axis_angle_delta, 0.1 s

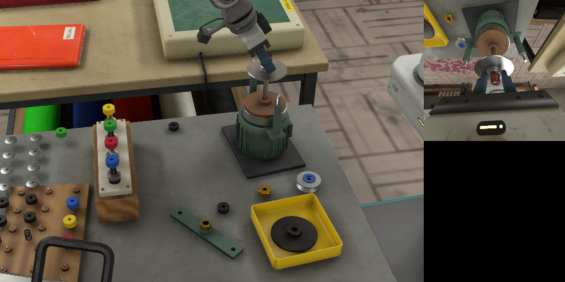R 552 36 254, -47 -3 -88, 7 -100 0, 32. Base. Camera 920 1184 1020, -16 -75 -64, -98 21 0

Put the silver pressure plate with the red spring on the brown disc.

position: 0.0 0.0 -1.4; rotation: 0.97 -0.17 -0.15 0.1; gripper: 0.0
